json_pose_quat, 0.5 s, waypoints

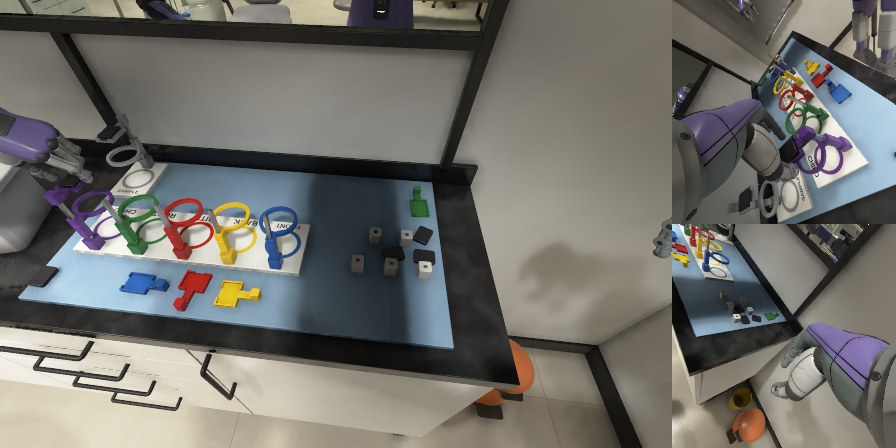R 346 -371 201, -1 0 -100, 84 54 0, 17, tips 15 25 125, 15 69 126, 6 44 74, -10 40 66. L 464 503 153, 31 2 -95, -5 100 1, 28, tips 15 -17 124, 15 -76 125, 7 -44 74, -10 -40 66. Base. Head 6 49. Camera 106 8 497, 65 7 -75, 10 -99 0
{"right": {"position": [0.346, -0.371, 0.201], "rotation": [0.003, -0.480, -0.877, 0.001], "gripper": 0.017, "thumb": [0.015, 0.025, 0.125], "index": [0.015, 0.069, 0.126], "middle": [0.006, 0.044, 0.074], "ring": [-0.010, 0.040, 0.066]}, "left": {"position": [0.464, 0.503, 0.153], "rotation": [0.160, -0.022, 0.987, 0.007], "gripper": 0.028, "thumb": [0.015, -0.017, 0.124], "index": [0.015, -0.076, 0.125], "middle": [0.007, -0.044, 0.074], "ring": [-0.010, -0.040, 0.066]}, "base": [0.000, 0.000, 0.000], "head": [0.104, 0.853]}

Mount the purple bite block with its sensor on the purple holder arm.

{"right": {"position": [0.346, -0.372, 0.201], "gripper": 0.016}, "left": {"position": [0.466, 0.503, 0.146], "rotation": [0.160, -0.024, 0.987, 0.007], "gripper": 0.005, "thumb": [0.015, -0.029, 0.123], "index": [0.016, -0.064, 0.124], "middle": [0.007, -0.044, 0.072], "ring": [-0.010, -0.040, 0.064]}, "head": [0.102, 0.850]}
